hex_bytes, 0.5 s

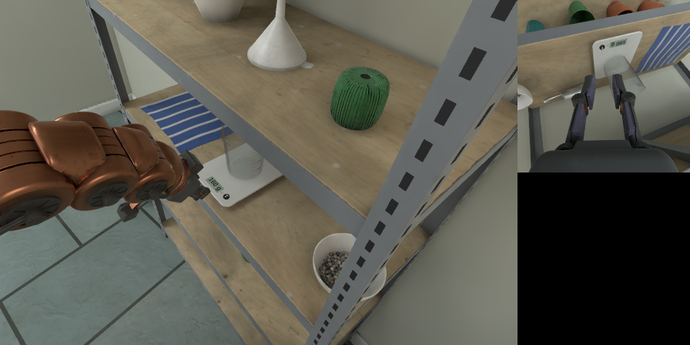R -106 474 409, 18 82 55, -65 -32 69, 25. Camera 665, 3 73 69, 100 -4 0

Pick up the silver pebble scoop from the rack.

6285219F97B559FB7EBCA
